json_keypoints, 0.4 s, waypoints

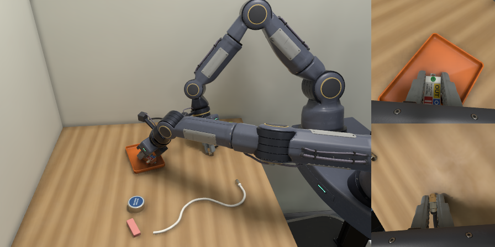R 452 -217 22, -14 44 -89, 66 -62 -42, 11. L 687 -243 23, 39 -47 -79, -77 -64 0, 24. Camera 729 657 723, -18 -82 -54, -98 22 -1
{"right": {"points": [468.8, -269.5, 128.5, 441.4, -206.8, 28.7, 462.0, -226.3, 15.7]}, "left": {"points": [639.6, -186.4, 117.5, 669.8, -257.4, 22.9, 703.6, -229.3, 22.9]}}

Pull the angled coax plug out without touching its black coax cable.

{"right": {"points": [467.8, -269.9, 128.8, 434.9, -201.4, 32.6, 468.2, -232.7, 12.0]}, "left": {"points": [639.4, -186.1, 116.4, 663.0, -262.3, 21.8, 709.7, -223.6, 21.6]}}
